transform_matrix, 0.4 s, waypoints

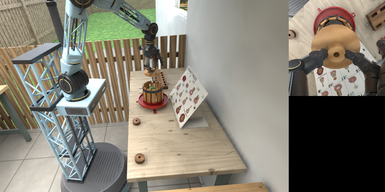R 521 276 310, 2 4 -100, 49 87 5, 33, tips 0 -31 175, 30 95 176, 0 26 178, -30 95 177. Base. Camera 641 -891 829, -14 83 -54, 99 12 -6
matrix: -0.871 0.491 0.020 0.521 0.491 0.870 0.042 0.276 0.003 0.047 -0.999 0.310; gripper: 0.033; thumb: 0.000 -0.031 0.175; index: 0.030 0.095 0.176; middle: 0.000 0.026 0.178; ring: -0.030 0.095 0.177
base: 0.000 0.000 0.000

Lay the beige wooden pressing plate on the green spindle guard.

matrix: -0.871 0.491 0.020 0.521 0.492 0.870 0.042 0.275 0.003 0.047 -0.999 0.244; gripper: 0.019; thumb: 0.000 -0.016 0.171; middle: 0.000 0.005 0.170; ring: -0.030 0.094 0.177
